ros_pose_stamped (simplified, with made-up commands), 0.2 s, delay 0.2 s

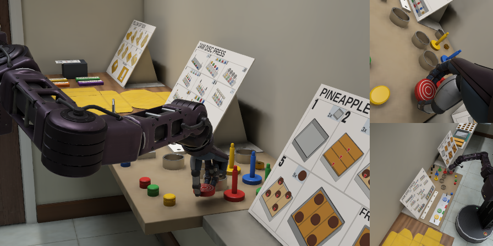R 345 -423 39, 0 0 -100, 99 17 0, 40, tips 13 11 104, 20 64 105, 6 64 105, -8 34 51, -17 33 46. Base. Camera -443 -1050 463, 73 63 -27, 66 -75 1
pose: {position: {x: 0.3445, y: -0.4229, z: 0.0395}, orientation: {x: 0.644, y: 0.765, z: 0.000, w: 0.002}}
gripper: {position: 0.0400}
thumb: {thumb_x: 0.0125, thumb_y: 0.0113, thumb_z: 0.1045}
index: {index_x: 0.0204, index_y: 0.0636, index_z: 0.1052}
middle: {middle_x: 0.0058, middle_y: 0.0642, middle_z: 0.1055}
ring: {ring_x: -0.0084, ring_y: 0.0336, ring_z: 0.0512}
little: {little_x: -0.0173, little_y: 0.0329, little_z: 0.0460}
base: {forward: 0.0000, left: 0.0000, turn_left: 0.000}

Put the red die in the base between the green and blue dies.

pose: {position: {x: 0.4182, y: -0.3739, z: 0.0647}, orientation: {x: 0.657, y: 0.754, z: -0.002, w: 0.002}}
gripper: {position: 0.0250}
thumb: {thumb_x: 0.0140, thumb_y: 0.0351, thumb_z: 0.0994}
index: {index_x: 0.0190, index_y: 0.0524, index_z: 0.1032}
middle: {middle_x: 0.0054, middle_y: 0.0516, middle_z: 0.1022}
ring: {ring_x: -0.0083, ring_y: 0.0336, ring_z: 0.0492}
little: {little_x: -0.0173, little_y: 0.0329, little_z: 0.0440}
